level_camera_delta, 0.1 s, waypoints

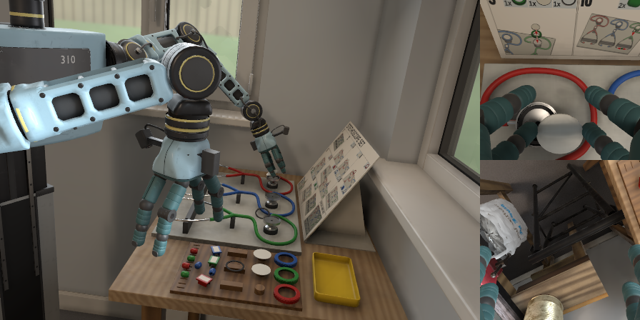R -59 277 522, 0 100 0, 55 0 84, 112, tips 19 -66 131, 19 66 131, -19 66 131, -19 -66 131. L 171 443 1291, 50 86 -6, -9 -1 -100, 40, tips 19 28 131, 19 -28 131, -19 -28 131, -19 28 131. Base. Camera 522, 3 31 95, 100 -9 0

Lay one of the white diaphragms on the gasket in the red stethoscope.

R500500499500500500500 L504513525501500496501t500500500i500500500m500502500r500499499 B500500500
